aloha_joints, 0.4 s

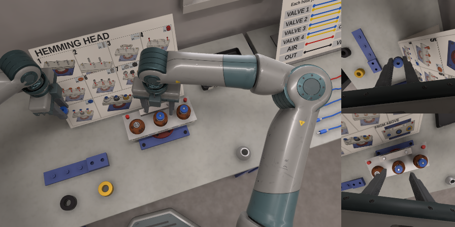R joints 114 33 -98 106 -70 90 -88, 557 -139 200, 0 -1 -100, -34 -94 1, 69. L joints 110 33 -99 93 107 -91 139, 634 172 185, 0 0 -100, 99 -16 0, 28. Torso joints 641. Base. Camera 233 -95 959, 37 -9 -93, -24 -97 0
[1.921, 0.568, -1.734, 1.615, 1.863, -1.585, 2.430, 0.22, 1.985, 0.582, -1.713, 1.858, -1.222, 1.565, -1.544, 0.54, 0.641, 0.000, 0.000, 0.000]

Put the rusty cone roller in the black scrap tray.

[1.921, 0.582, -1.738, 1.606, 1.855, -1.591, 2.407, 0.17, 1.943, 0.416, -1.722, 1.829, -1.244, 1.487, -1.324, 0.54, 0.641, 0.000, 0.000, 0.000]
